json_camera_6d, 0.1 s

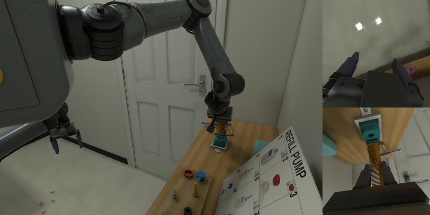R 286 59 750, 40 38 83, -87 -13 48, 31. L -460 201 796, 5 93 36, 92 -18 34, 94. Base. Camera 479, -5 -93 -36
{"right": {"position": [0.286, 0.059, 0.750], "rotation": [-0.292, 0.915, -0.278, -0.868, -0.131, 0.479], "gripper": 0.031}, "left": {"position": [-0.460, 0.201, 0.796], "rotation": [-0.386, -0.310, 0.869, 0.921, -0.182, 0.344], "gripper": 0.094}, "base": [0.000, 0.000, 0.000]}

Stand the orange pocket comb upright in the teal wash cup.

{"right": {"position": [0.286, 0.067, 0.754], "rotation": [-0.292, 0.914, -0.282, -0.868, -0.129, 0.480], "gripper": 0.025}, "left": {"position": [-0.460, 0.201, 0.796], "rotation": [-0.386, -0.310, 0.869, 0.921, -0.182, 0.345], "gripper": 0.094}, "base": [0.000, 0.000, 0.000]}
